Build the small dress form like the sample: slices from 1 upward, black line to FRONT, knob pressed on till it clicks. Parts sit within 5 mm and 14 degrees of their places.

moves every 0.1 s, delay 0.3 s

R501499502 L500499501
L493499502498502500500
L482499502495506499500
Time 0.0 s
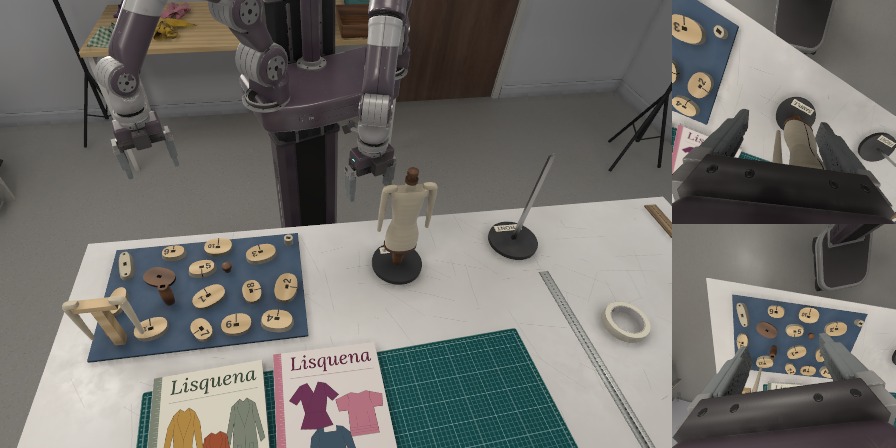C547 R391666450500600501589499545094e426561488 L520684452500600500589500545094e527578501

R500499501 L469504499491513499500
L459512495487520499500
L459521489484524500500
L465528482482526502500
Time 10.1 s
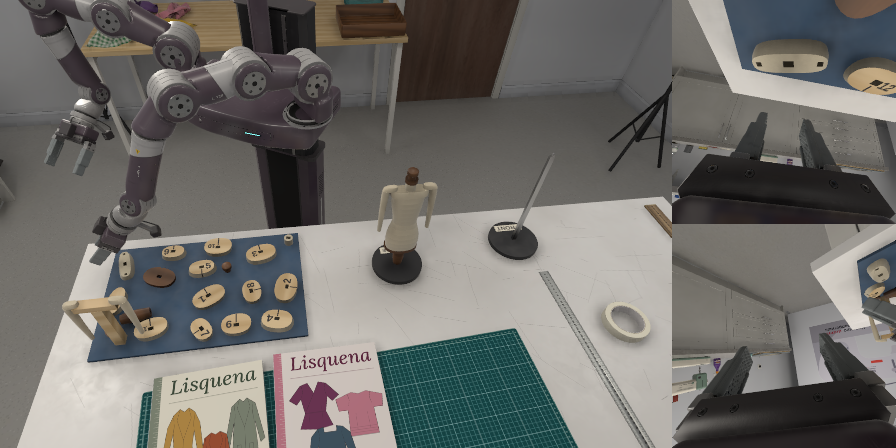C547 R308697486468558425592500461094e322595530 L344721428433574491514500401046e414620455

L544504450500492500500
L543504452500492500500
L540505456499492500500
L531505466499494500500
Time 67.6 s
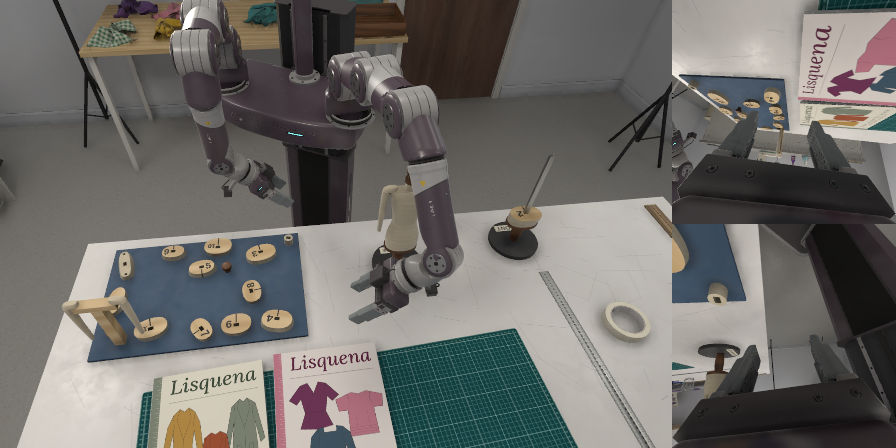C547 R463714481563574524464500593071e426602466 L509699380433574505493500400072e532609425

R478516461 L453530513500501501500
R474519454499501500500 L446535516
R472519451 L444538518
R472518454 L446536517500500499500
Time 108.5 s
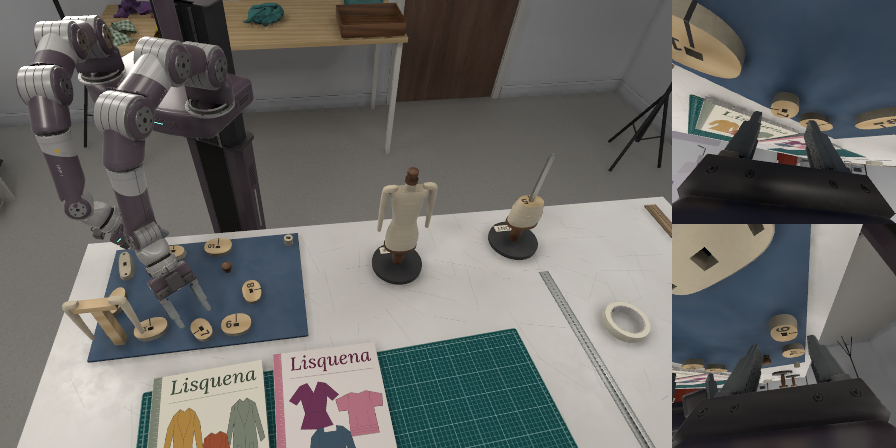C547 R381730445566575508488500599063e338624470 L415729387545575451574500567061e394620437

R508511502 L506511495
R502504502499501500495 L501503500499500500495
hold
R499499502500500500495 L499498501500501500495
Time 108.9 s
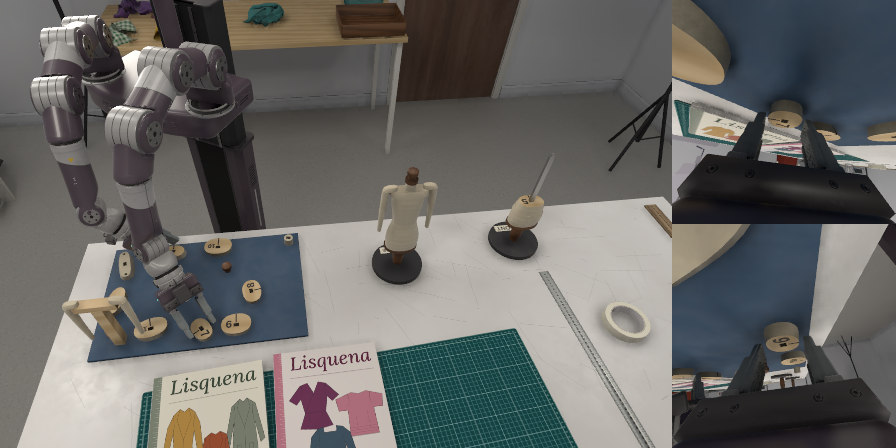C547 R387737446566574509488499599054e342631471 L419736383545574451574500568051e397628435

L500499501
R500499501500500500495 L500499501500500500495
R500499501
L499497501
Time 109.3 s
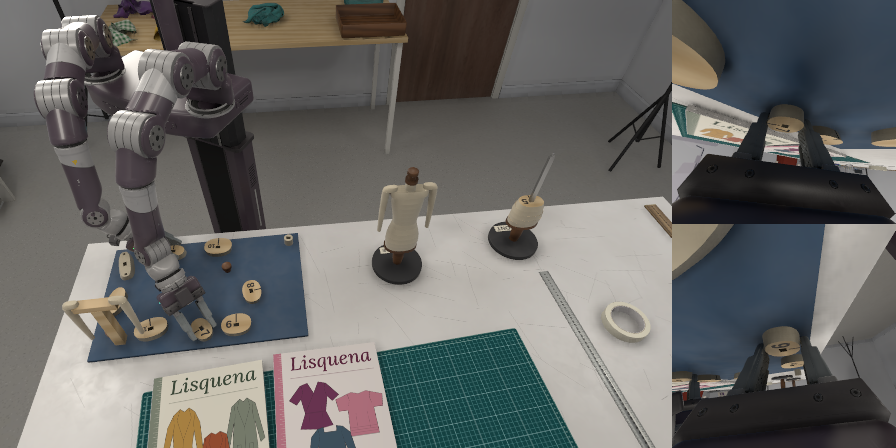C547 R387738447567574508488500599045e343632471 L419737382545574450574500567043e398629435

L499488501
R499497501 L500477501
R499488501 L500468501500503500500
R500476501 L500465502500507500500
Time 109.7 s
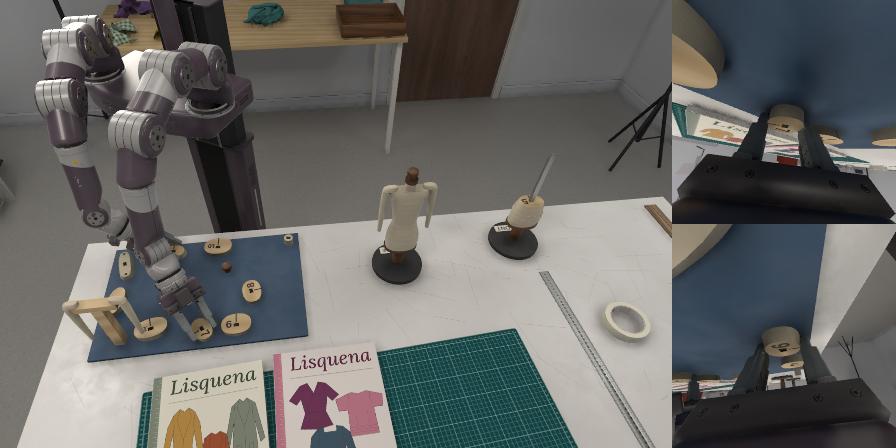C547 R388738446566574508488500599045e343632471 L420737382545574450574500567043e398629435

R501461499500501500500 L500464502500516499500
R502450496501503500500 L501465503500524499500
R503442489502506501500 L501466505499529499500
R505438483503508501500 L501467506499530500500
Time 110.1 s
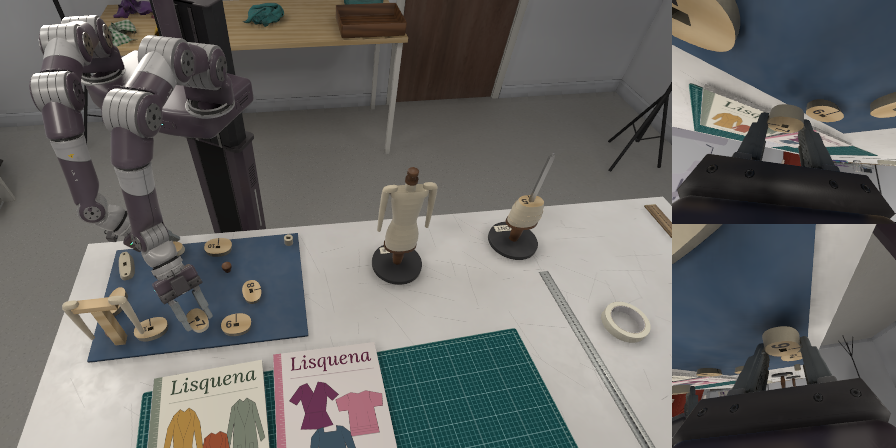C547 R388732446566574508489500599045e343628471 L419724382541574447579500562043e399618436

R507436480502509501500 L500468507499530501500
R507436480502510501500 L500469509499529502500
R506436480501510500500e500475508 L500470511498529502500e533474513
R506436480500511500500 L500470512497529502500
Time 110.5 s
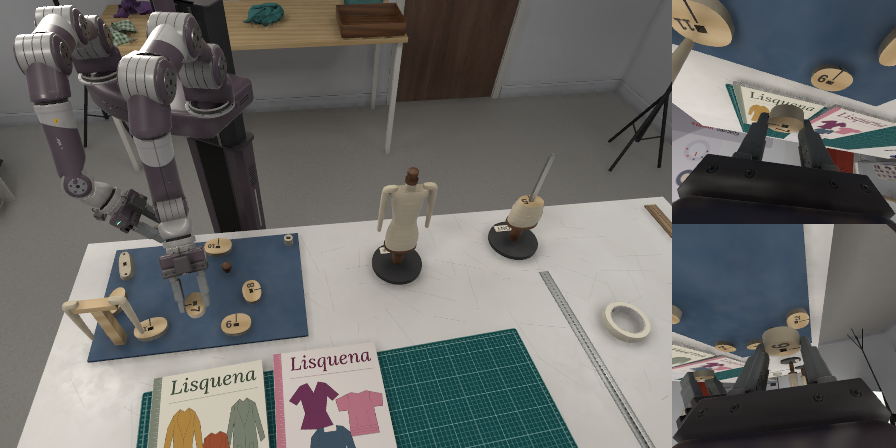C547 R389708440566575503499497600045e343608474 L420710384517573434597500525043e409604442

R506435480499512500500e500461519 L499469513496529502500e520487508
R506434481499512500500 L499467515495530501500
R506435481499511499500 L500466517495531501500
R505438482498511499500 L501467519495531500500
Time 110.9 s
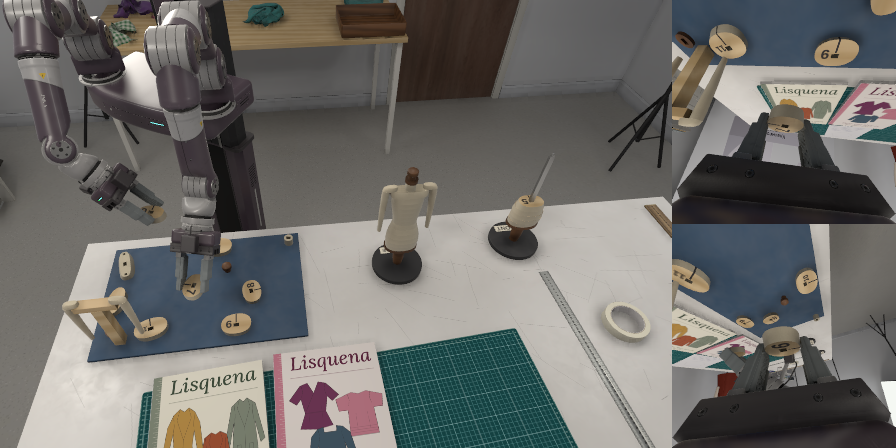C547 R392682431565576493514497599045e343591482 L420698388488571431599502484043e422592448

R505438483498512499500 L501465519495531500500
R504443486498511499500 L501465520495532499500
R503455489498509499500 L501464521495532499500
R502470493498506499500 L501464521496532498500
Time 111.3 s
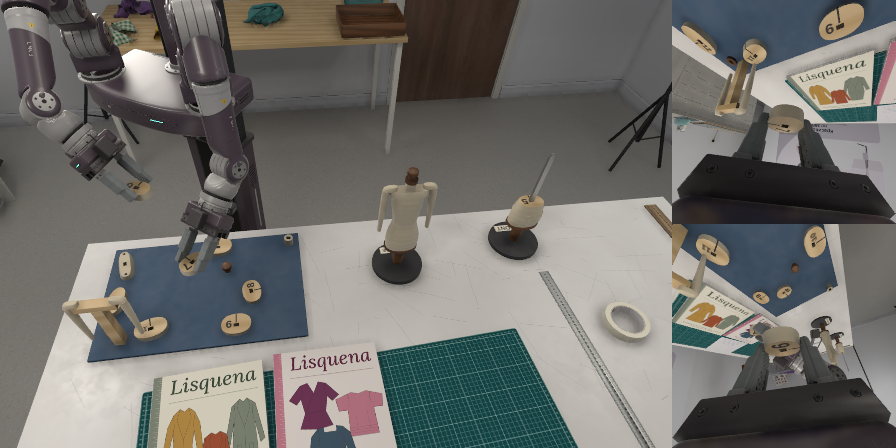C547 R395656423563575481530498595045e343576490 L420685395459567438583499444043e433583455

R501484497 L502465521498532497500
L504465522500532497500
R499499501 L505464523501532497500
L507463523502532496500
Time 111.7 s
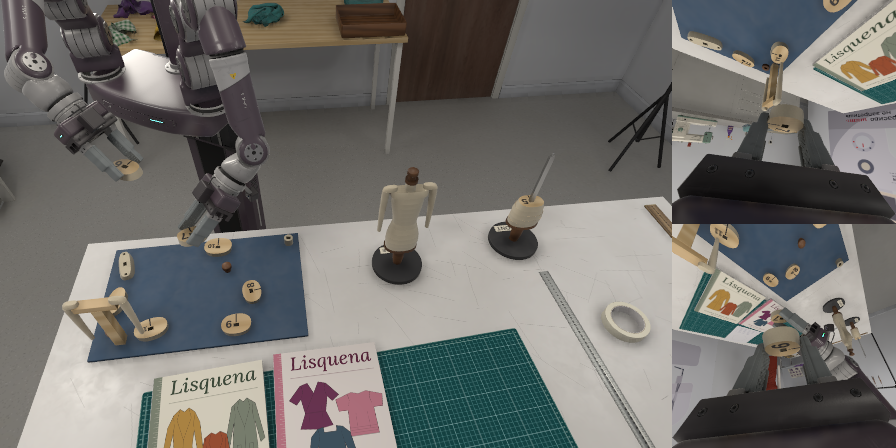C547 R396640419561574472541500591045e342570496 L421670404437565458551493414043e439575461

L508463523503531496500
L508462523504531496500
L508463522504530496500
L508467519503528496500
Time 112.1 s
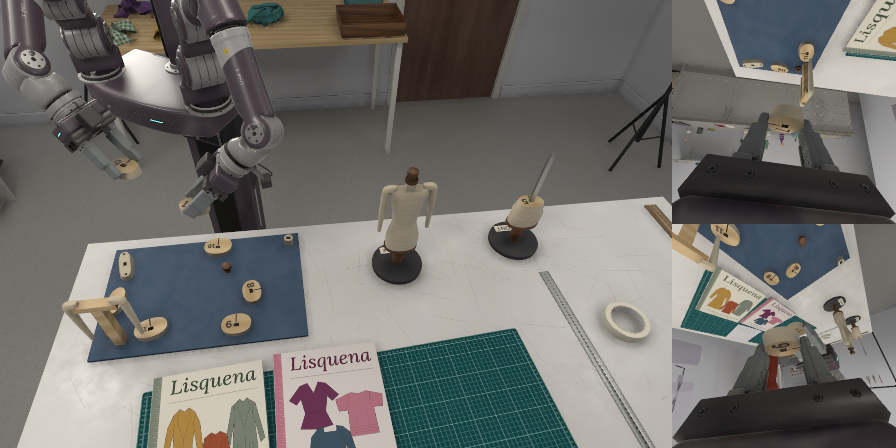C547 R396639418561574472541500591045e342569496 L423656413429570489508493401043e440570464

L506474515502522498500
L504482510502515499500
L501490506501508499500
hold
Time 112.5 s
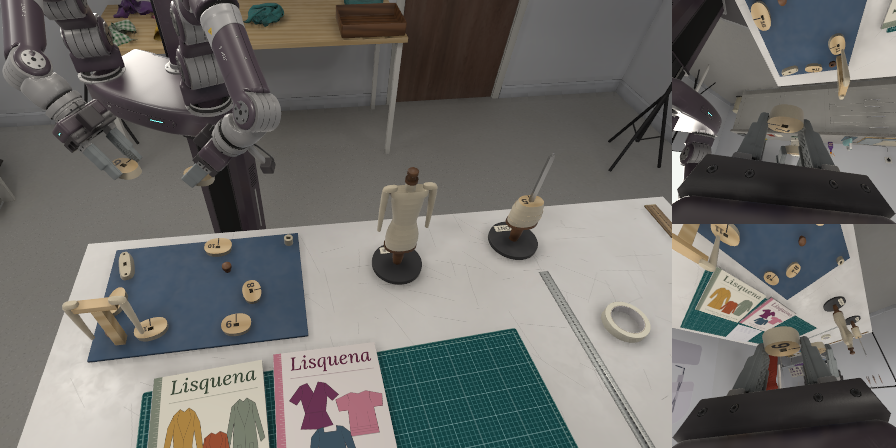C547 R396639418561574472541500591045e342569496 L427642422436574520468498405043e437568464

L499498501
hold
hold
B499503501
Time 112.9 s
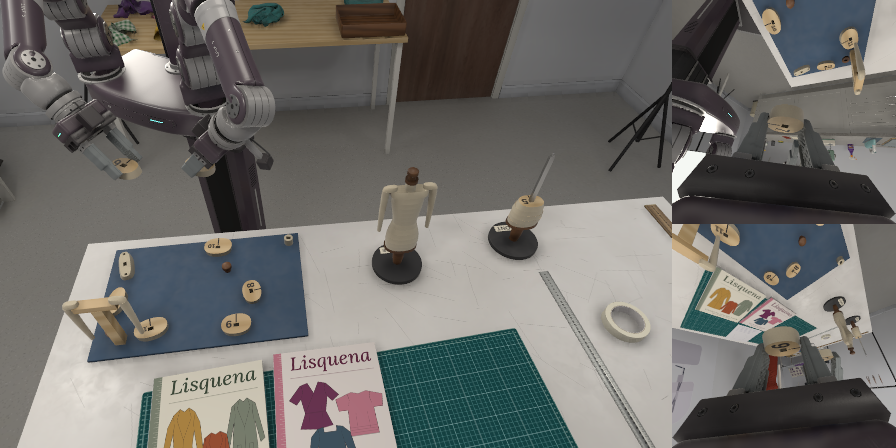C547 R396639418561574472541500591045e342569496 L428639423439574528459500409043e436567464

B498507503
B497513506
B496518509
B494524511
B492530513
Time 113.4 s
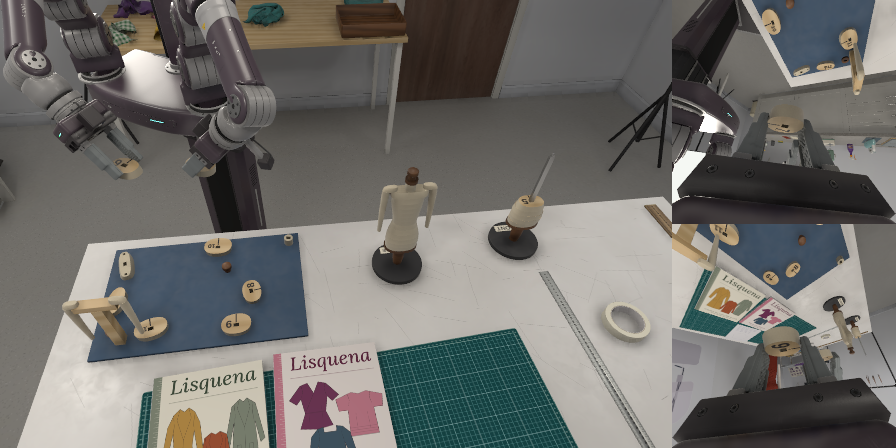C547 R397639418562574472541500591045e344569496 L429639423439575527459500409043e438567464

B491535516
B490538518
B489543520
B487547521
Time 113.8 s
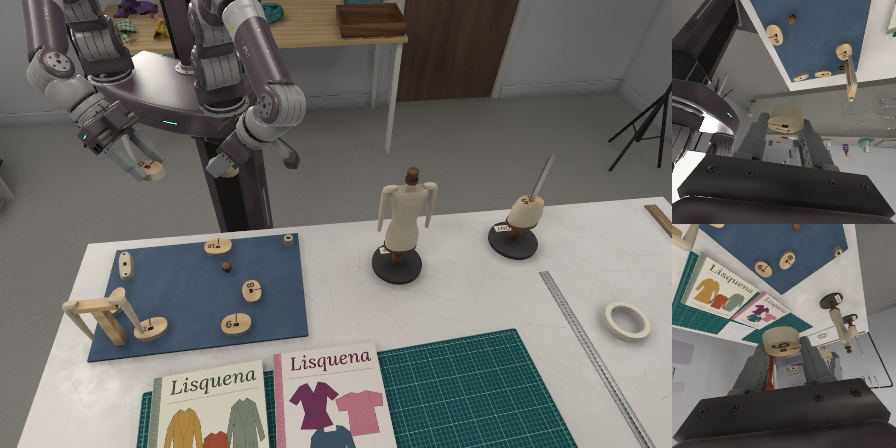C547 R411639417562574474538500592045e355569493 L442639423438574525462500407043e450568464

B486551523
B485554525
B485558527
B484561528
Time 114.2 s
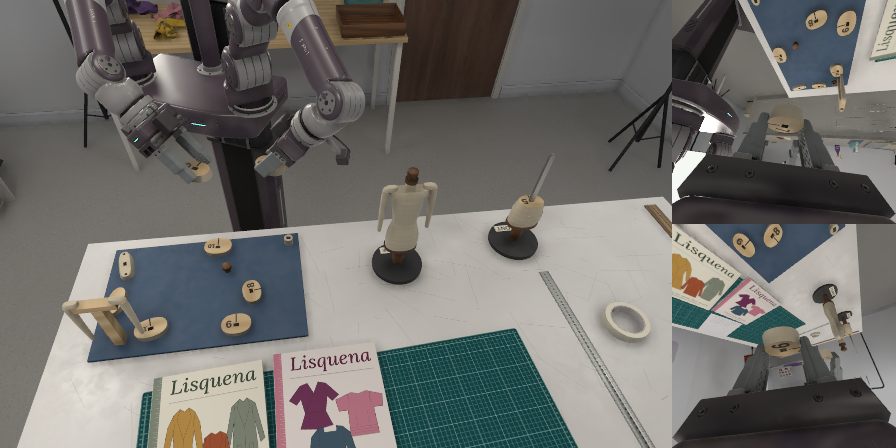C547 R435639416564574478533500594045e376569489 L467639424437574522467500405043e472567465

B483563529
B482564530
B482566531
B482567531
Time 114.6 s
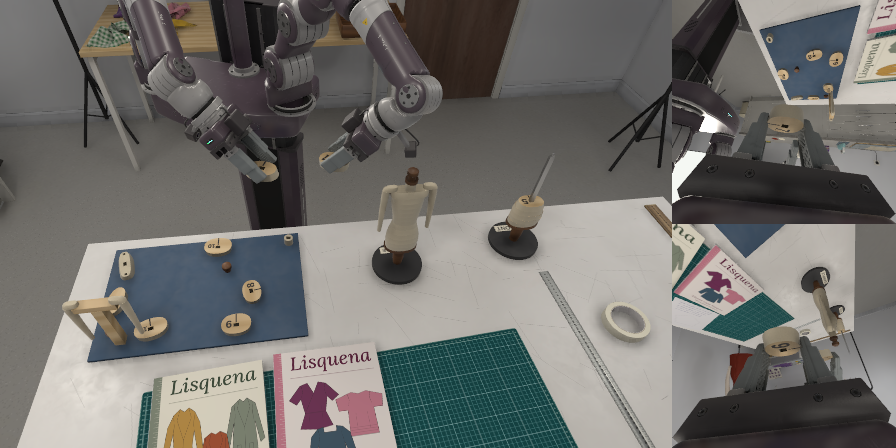C547 R469639418565574483525500597045e404569486 L500639428435574517475500403043e502567469

B482568531
B481568532
B481568531
B481567531
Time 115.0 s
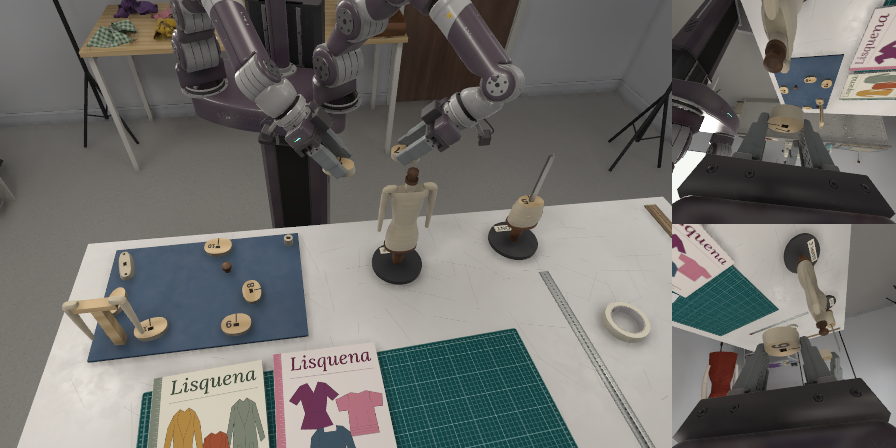C547 R508639422566574488517500599045e436569484 L538639435434574511483500401043e535567476

B482566530
B483564530
B483562529
B484559528
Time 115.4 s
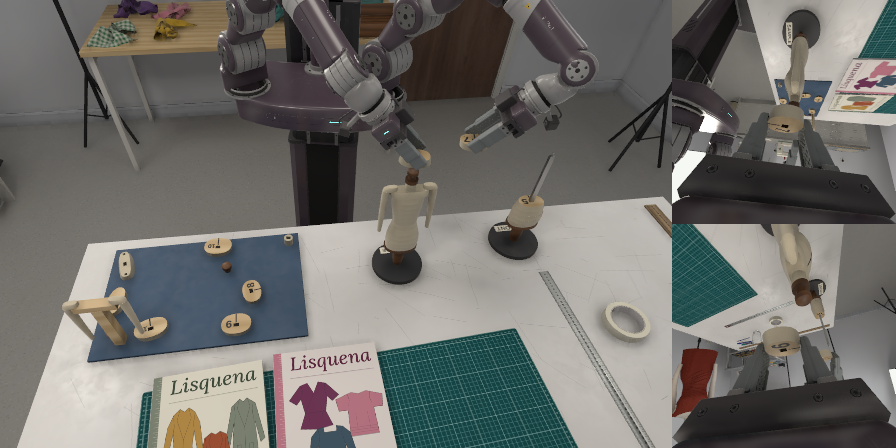C547 R547639431567574494508500600045e470569486 L576639446433574505492500400043e569567487

B485556526
B486553524
B486550523
B488546521
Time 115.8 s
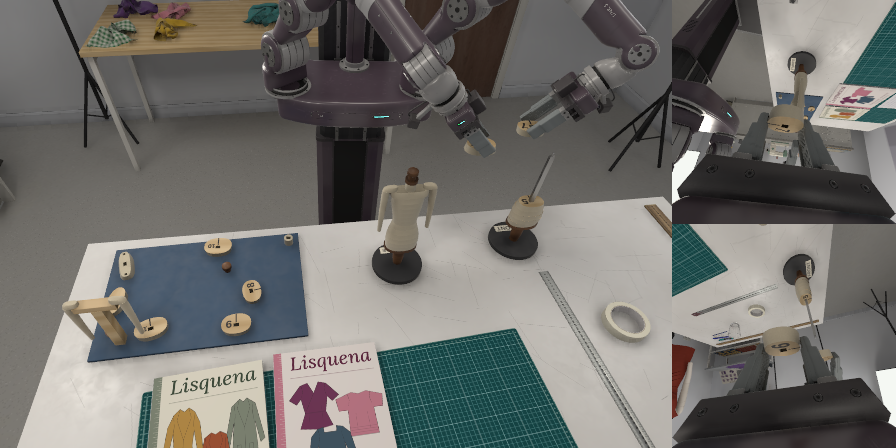C547 R583639442567574500499500600045e501569490 L610639459433574500501500400043e600567500

B489541519
B491537517
B492532515
B493527512
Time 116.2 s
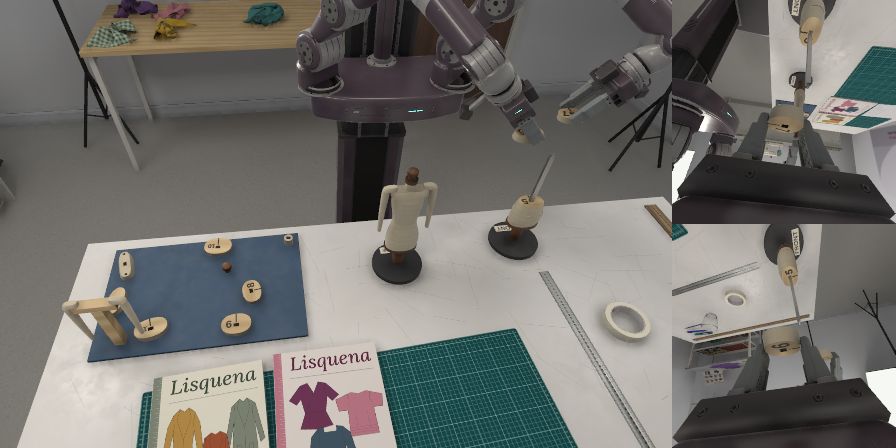C547 R610639453567574505493500600045e526569496 L636639472433574495507500400043e624567512

B494522510
B496517508
B497511505
hold
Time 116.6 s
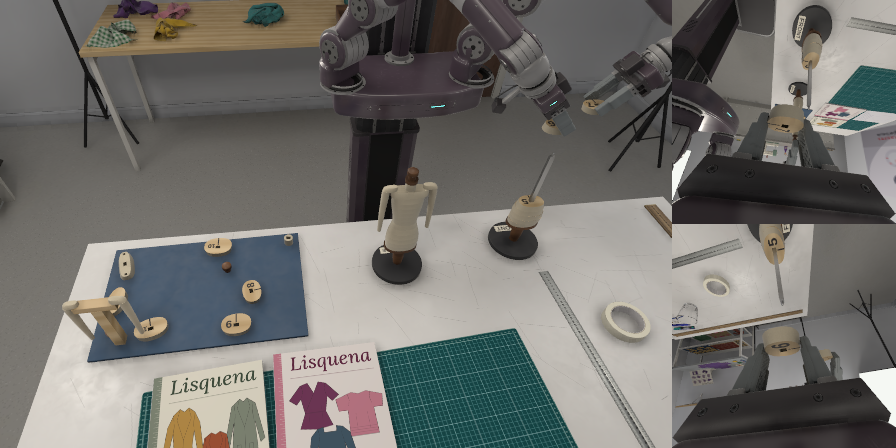C547 R628639461567574508488500599045e542569500 L653639481434574492512500401043e639567520

hold
hold
hold
hold
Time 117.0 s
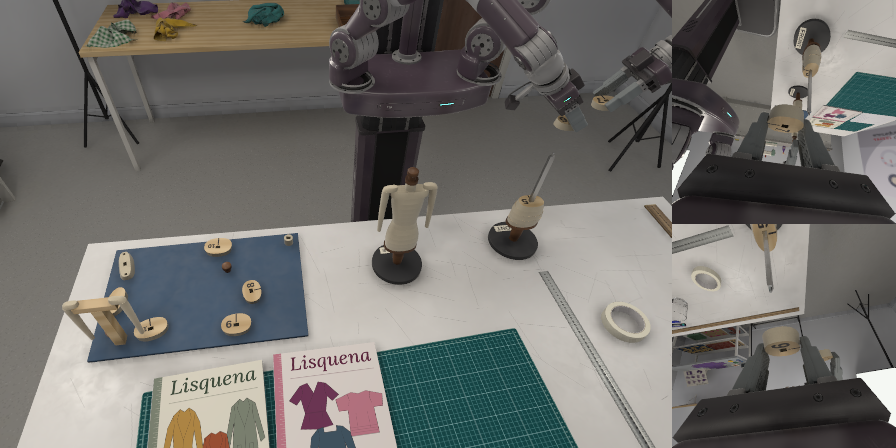C547 R635639464567574509487500599045e547569502 L659639485434574491513500401043e644567524

hold
hold
hold
hold
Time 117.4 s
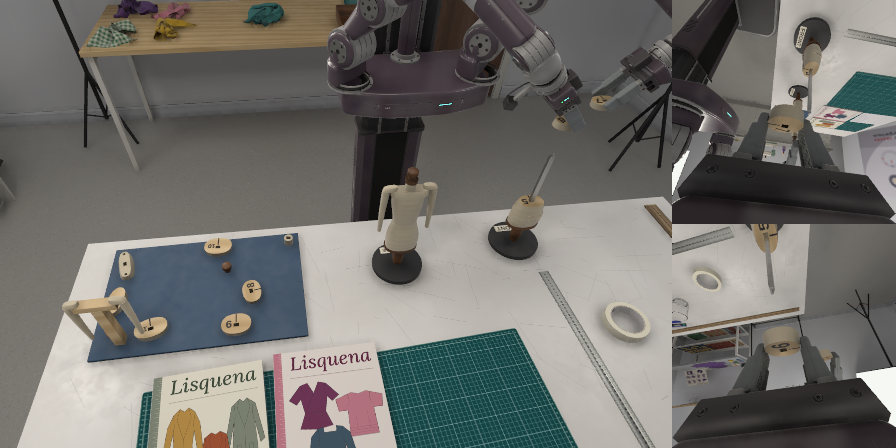C547 R634639464567574509487500599045e547569502 L658639485434574491513500401043e644567523

R497506500
R497515500
R496524499
R495529498500501500500
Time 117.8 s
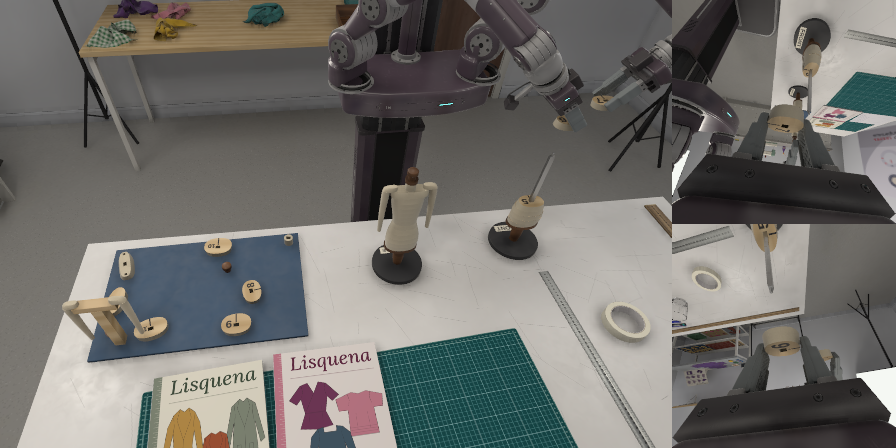C547 R634639464567574509487500599045e547569502 L659639485434574491513500401043e644567524

R495526498
R496518500
R497510500
R498505501
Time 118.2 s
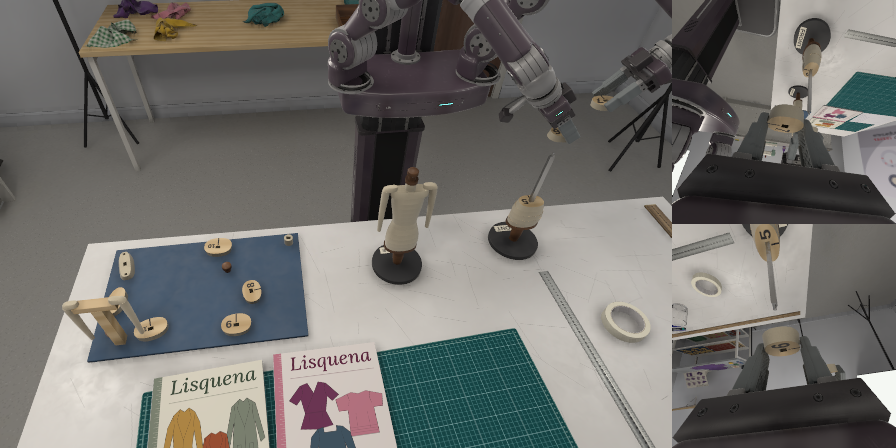C547 R633648463567574509487500599045e549572499 L659639485434574491513500401043e644567524

hold
hold
hold
hold
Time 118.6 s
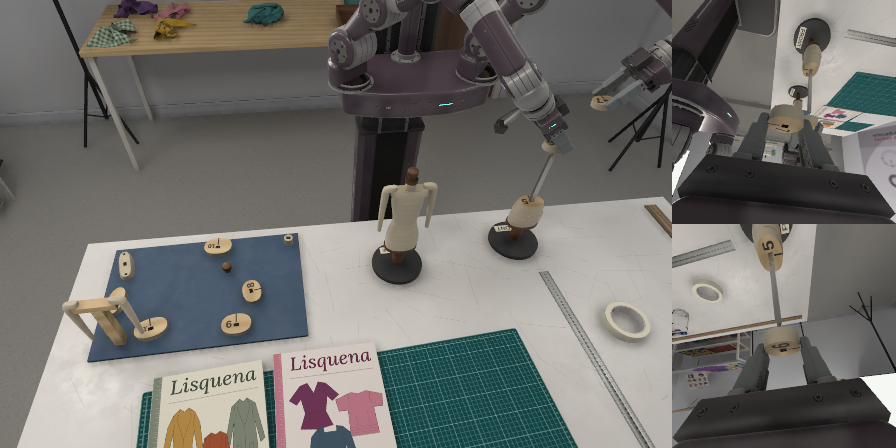C547 R632654462567574508488500599045e550574498 L659639485434574491513500401043e644567524

hold
L498499501
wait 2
L498499502
hold
R498500501
R498504501
R498508500500500501500
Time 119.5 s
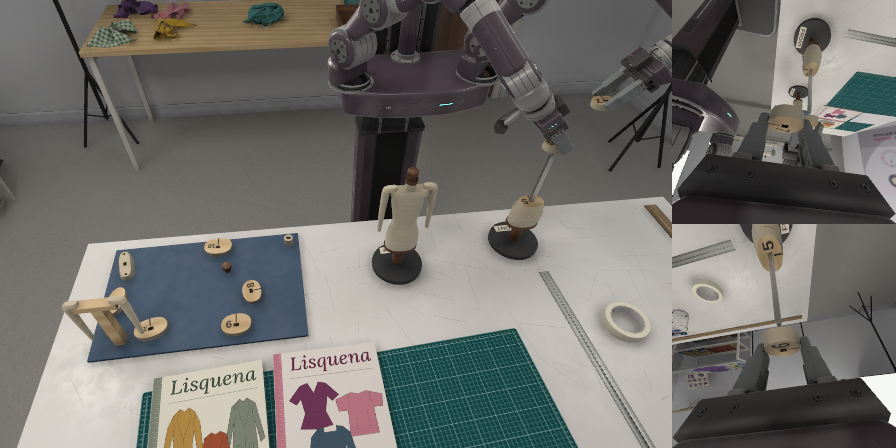C547 R632654462567574508488500599045e550574498 L658639485434574491513500401043e644567524

R499510500
R499509500
R499510501
R498512501
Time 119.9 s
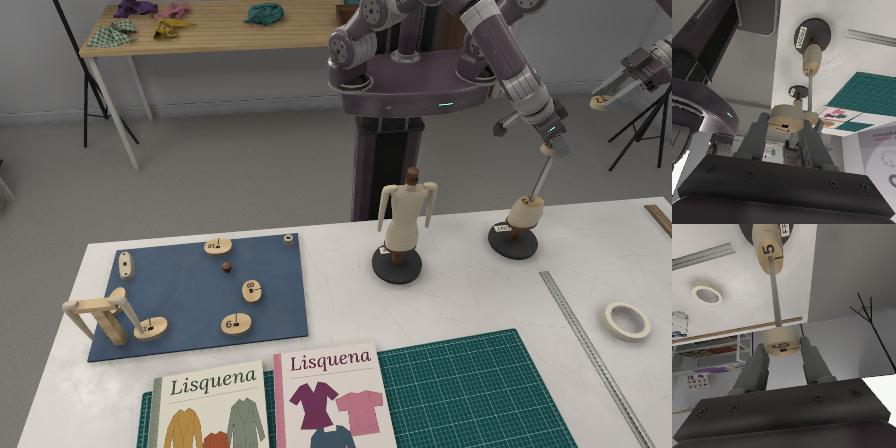C547 R632657462566575508488500599045e551575497 L658639485434574491513500401043e644567524

R498520501
R498530501
R499539501
R499544501
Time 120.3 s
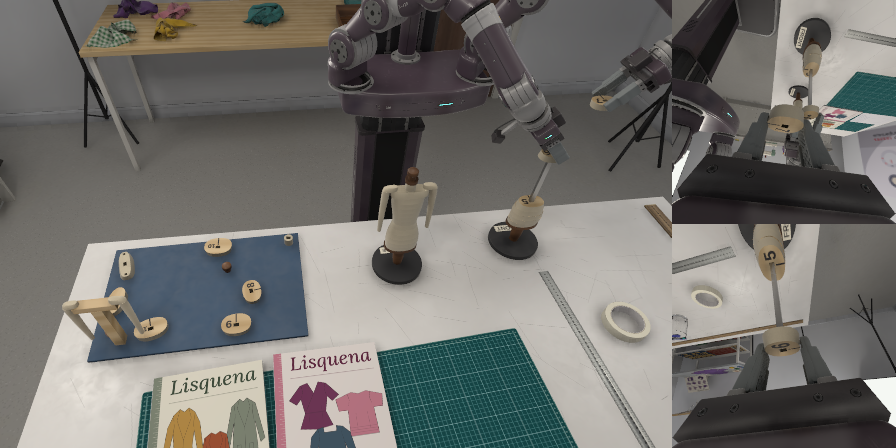C547 R632662462566575508487500599045e552578496 L658639485434574491513500401043e644567524

R499545501
R498545500
R498543501
R499537501
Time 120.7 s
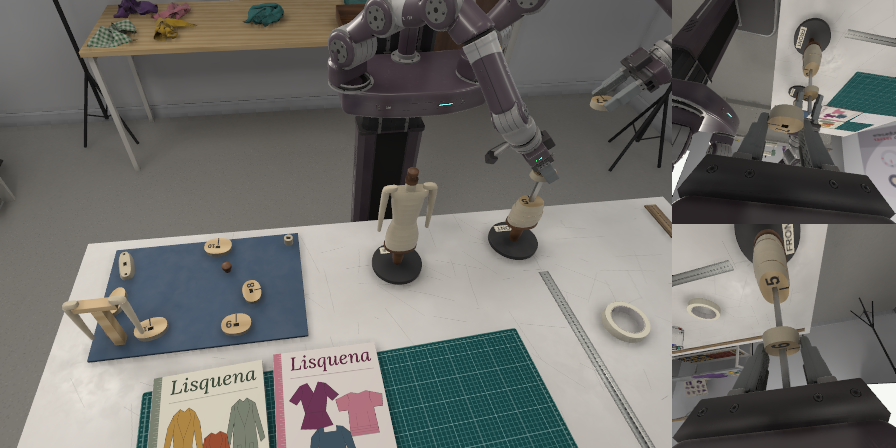C547 R632679462566575509487500599045e556586492 L658639485434574491513500401043e644567524

R499526501
R498515501
R498506501
hold
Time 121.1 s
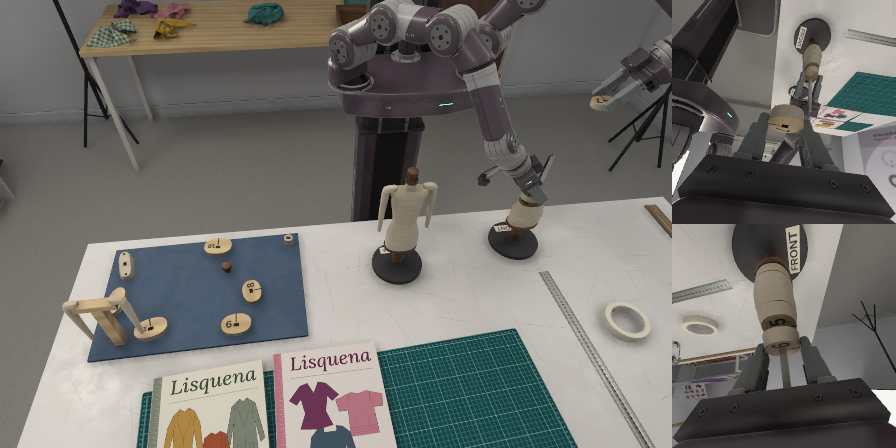C547 R632696462566575509487500599045e560598488 L658639485434574491513500401043e644567524

hold
hold
hold
hold
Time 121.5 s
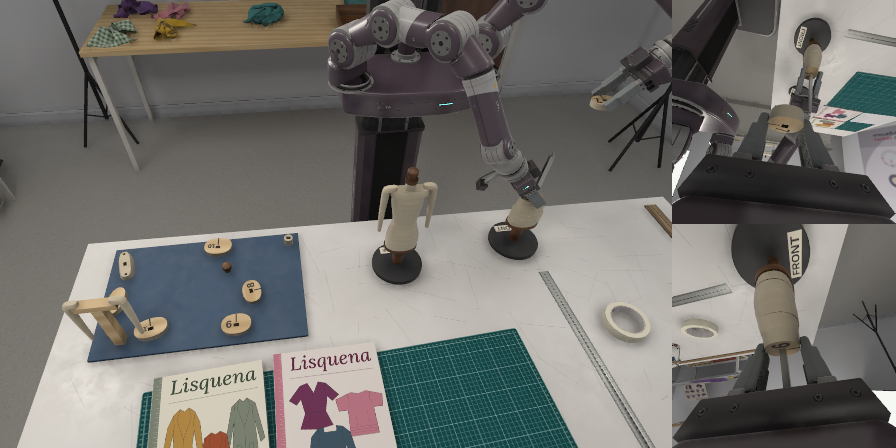C547 R632698462566574508488500599045e561601488 L658639485434574491513500401043e644567524

R498501501500500500514 L492502495500500500490
L484505488499499501500
L473508479498499502500
R498497500 L465511473498499502500
R490492500 L458514469
R481486499 L456516468
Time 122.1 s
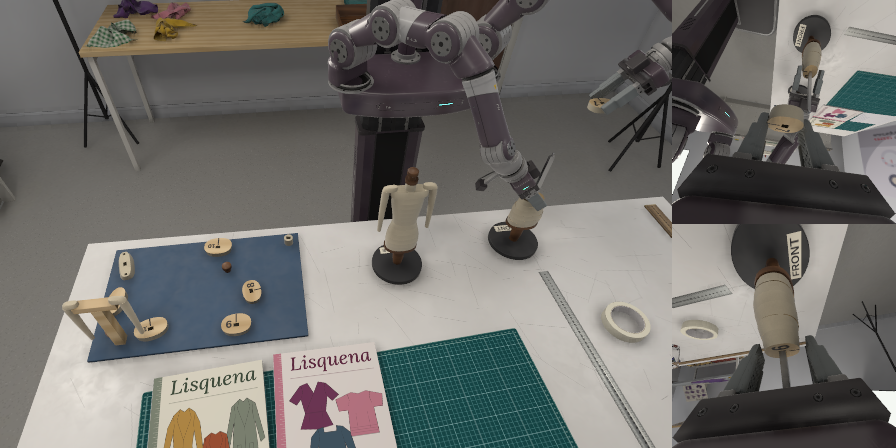C547 R632699462566574508488500599059e561602487 L656640483433574491514500401043e643567522

R473482499 L457516471500500499500
R469482502 L461515475501501498500
R463488511 L471512481501501498500
R458494521 L481509488
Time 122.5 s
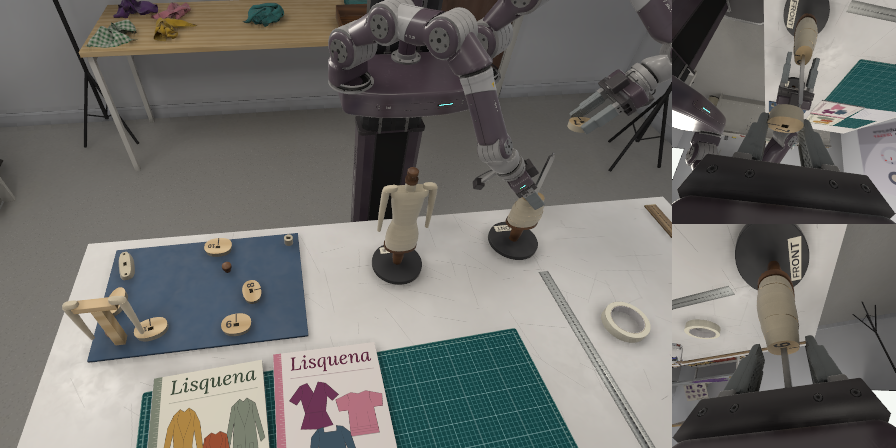C547 R629696462566574508488500599059e559599487 L640647470432573490514499401043e638567516

R453499528 L490506495
R453501530 L496504500
R461501525
R473500518
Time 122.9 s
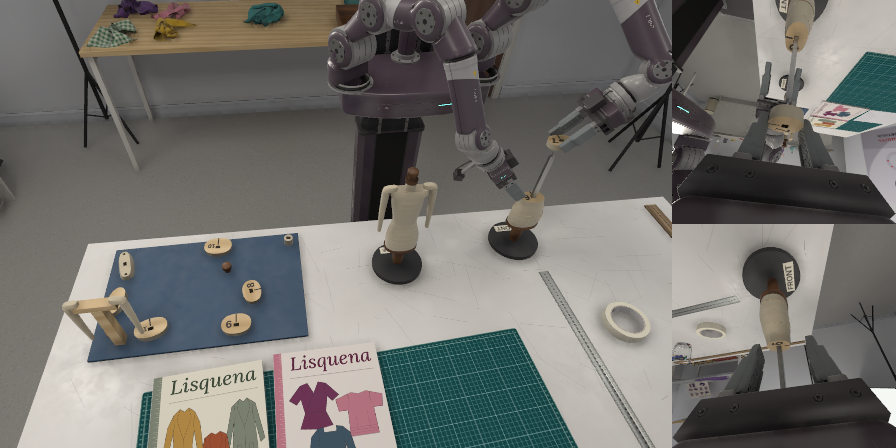C547 R614691465567574508488500599059e551589489 L628652461433574492512500401043e633569510

R486500510500500501500
hold
hold
hold
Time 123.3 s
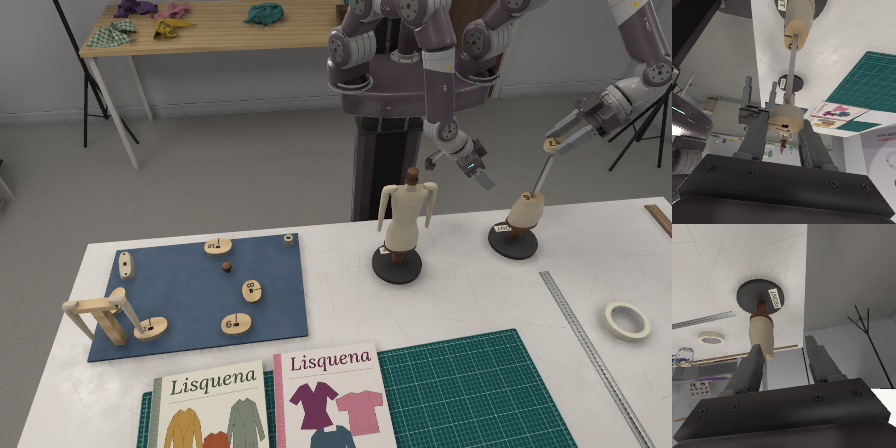C547 R599691475567574508488500599059e543584492 L627653461433574491513500401043e633569510

R486502501502502500506 L498501503
R472505500503504501500 L497503503500500499500
R454510500505507502500 L497506503
R442512500507510502500 L498508502
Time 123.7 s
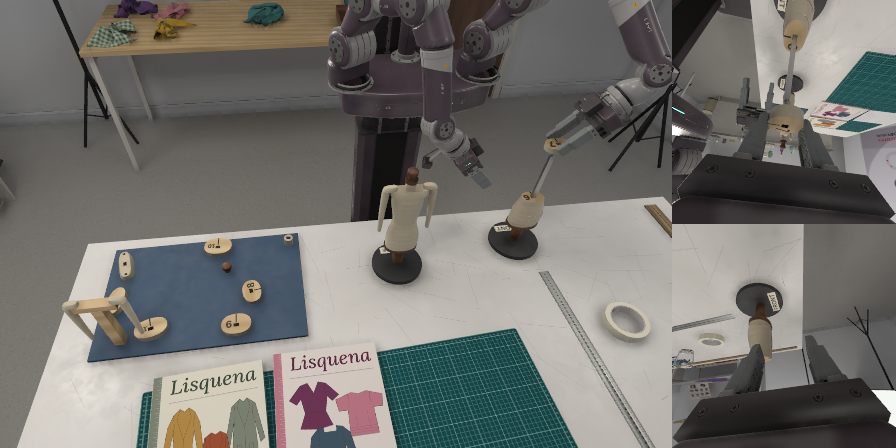C547 R598691475566575508488500599059e543584492 L627653461433574491513500401043e633569510

R434515500507513503500 L499510501
R431515498506514503500 L499511500
R430515497506514504500 L499514501
R430515495505515504500 L499520501
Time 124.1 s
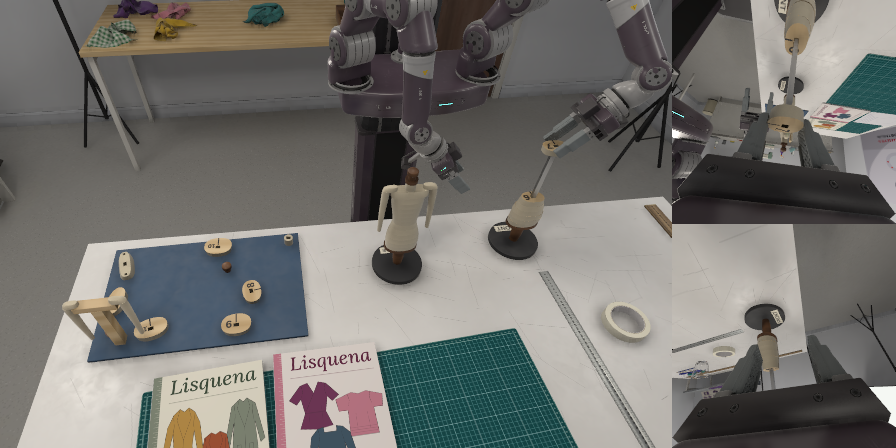C547 R581695475565575507498493600065e534585488 L627656462434574491513500401043e633570509

R430516491504517504500 L499531501
R431516487503518503500 L499540501
R432516482501518503500 L499545502
R432516476499518504500 L499546501
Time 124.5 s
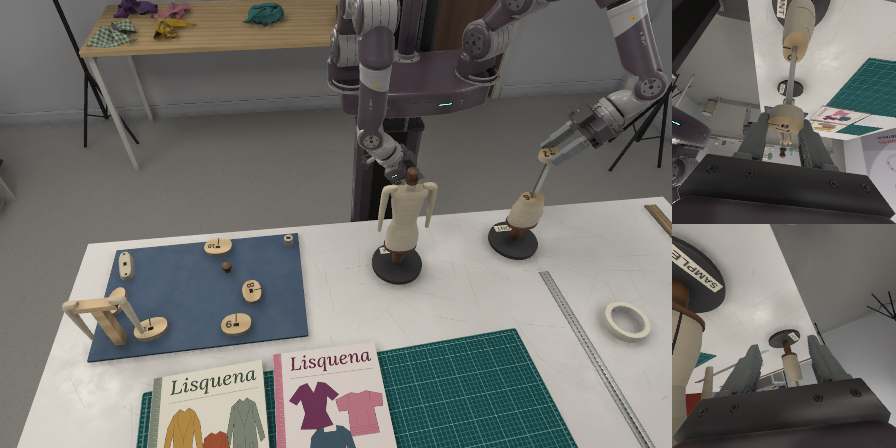C547 R553701473563578500518485597065e515587481 L627663461434574491513500401043e635573507

R433516472498518504500 L499544502
R435515468497518503500 L499538502
R436515465497518503500 L499528502
R436514464496518503500 L499516502
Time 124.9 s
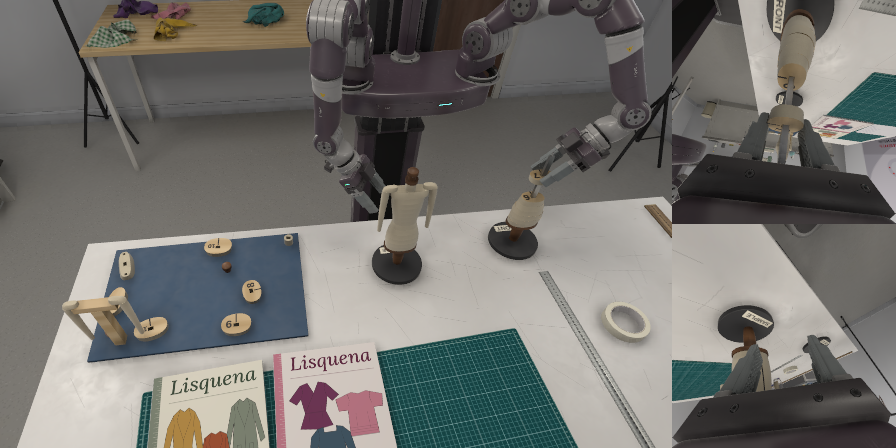C547 R526708466559580486543484589065e492592479 L627681461433574492512500401043e640584500

R437513463495518502500 L499507502
R437513463495518502500
R437513462495518502500
R437513462495518502500
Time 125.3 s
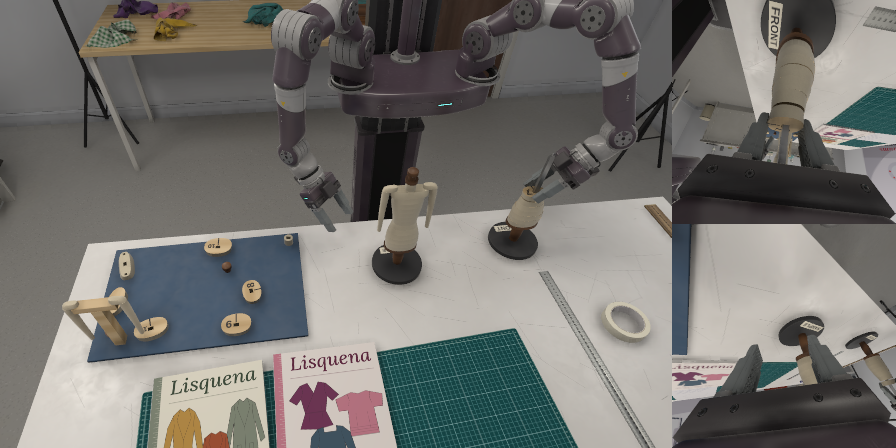C547 R500714452551580469564489576065e476599480 L627693461434574491513499401043e643592497

R437513462495518502500
R437513463495518502500
R440514464495517502500
R445515467495517502500
